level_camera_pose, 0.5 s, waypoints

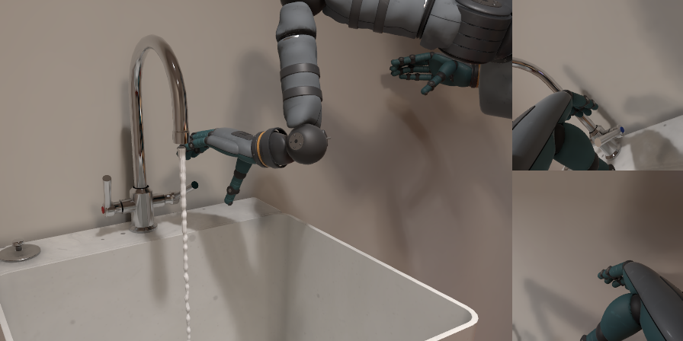R 350 143 1274, -91 31 -28, -40 -42 82, 96, tips 15 -12 123, 21 106 124, 4 106 125, -13 107 122, -28 104 102. L -82 284 965, -54 78 33, 61 63 -48, 96, tips 15 11 123, 21 -102 125, 4 -101 126, -13 -106 122, -28 -102 103. Camera 1255, 0 28 96, 100 0 0
R588536568409531472460458582096t500500500i500500500m500500500r500500500l500500500 L480571491446578533561563452096t500500500i500500500m500500500r500500500l500500500

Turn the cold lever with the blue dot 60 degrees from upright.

L492558496446577533561563452096t500501500i500496499m500496499r500499500
